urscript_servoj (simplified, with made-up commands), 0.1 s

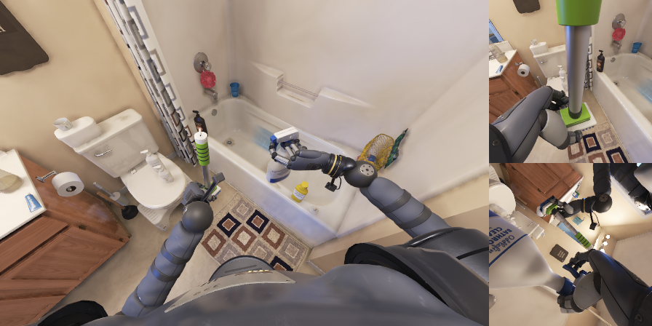R joints -21 53 4 130 -53 27 16, 451 -193 1134, 95 31 0, -31 95 0, 57, tips 16 11 124, 25 83 125, 7 83 125, -10 43 56, -22 42 51. L joints -2 11 -42 129 -30 -93 89, 413 77 957, 31 -32 -89, -71 -70 0, 48, tips 15 -15 124, 21 -78 125, 3 -77 125, -13 -78 122, -28 -89 109. Torso joints 815. Base. Head -10 54. Camera 127 -14 1516, 58 -10 -81, -17 -99 0
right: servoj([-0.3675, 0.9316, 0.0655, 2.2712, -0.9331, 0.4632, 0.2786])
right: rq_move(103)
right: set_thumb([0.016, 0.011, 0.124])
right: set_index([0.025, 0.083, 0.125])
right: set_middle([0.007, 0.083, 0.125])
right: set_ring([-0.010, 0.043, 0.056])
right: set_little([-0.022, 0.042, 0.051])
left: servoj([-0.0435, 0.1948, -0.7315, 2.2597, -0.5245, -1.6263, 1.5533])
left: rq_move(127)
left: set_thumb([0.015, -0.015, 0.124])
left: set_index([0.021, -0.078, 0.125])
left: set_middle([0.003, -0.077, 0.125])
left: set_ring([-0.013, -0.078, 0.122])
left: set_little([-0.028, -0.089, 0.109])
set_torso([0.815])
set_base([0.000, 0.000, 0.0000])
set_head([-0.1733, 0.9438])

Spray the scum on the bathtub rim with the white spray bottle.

right: servoj([-0.3707, 0.9346, 0.0708, 2.2723, -0.9322, 0.4632, 0.2787])
right: rq_move(143)
right: set_thumb([0.011, 0.021, 0.123])
right: set_index([0.023, 0.076, 0.125])
right: set_middle([0.007, 0.081, 0.125])
right: set_ring([-0.011, 0.042, 0.056])
right: set_little([-0.021, 0.041, 0.051])
left: servoj([-0.0444, 0.1942, -0.7339, 2.2602, -0.5284, -1.6257, 1.5545])
left: rq_move(166)
left: set_thumb([0.017, -0.051, 0.114])
left: set_index([0.021, -0.056, 0.120])
left: set_middle([0.005, -0.065, 0.122])
left: set_ring([-0.012, -0.074, 0.122])
set_base([-0.002, 0.000, -0.0334])
